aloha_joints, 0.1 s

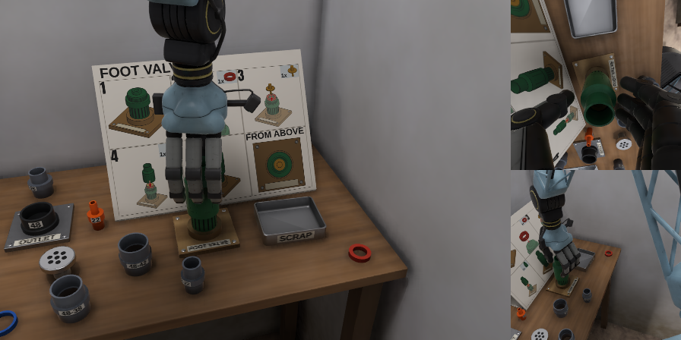R joints -28 25 -7 117 5 38 159, 583 215 129, -1 0 -100, -78 -63 1, 71, tips 0 -48 176, 30 47 178, 0 47 178, -30 47 178. Torso joints 471. Camera 163 -248 548, 65 53 -55, 63 -78 0
[-0.487, 0.441, -0.120, 2.045, 0.087, 0.667, 2.771, 0.47, 0.000, -0.048, 0.176, 0.030, 0.047, 0.178, 0.000, 0.047, 0.178, -0.030, 0.047, 0.178, 0.471]

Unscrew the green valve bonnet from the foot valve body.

[-0.486, 0.446, -0.119, 2.052, 0.089, 0.650, 2.766, 0.47, 0.000, -0.049, 0.176, 0.030, 0.046, 0.178, 0.000, 0.046, 0.178, -0.030, 0.046, 0.178, 0.471]
